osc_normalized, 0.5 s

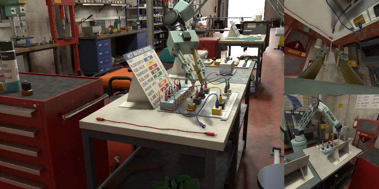R 764 -333 1051, 48 61 -63, -79 61 0, 26. Base. Camera 1791 190 1315, -75 -59 -28, -61 79 -3

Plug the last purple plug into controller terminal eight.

[0.117, 0.136, -0.457, 0.025, -0.013, -0.121, 0.71, 0.000, 0.000, 0.000]
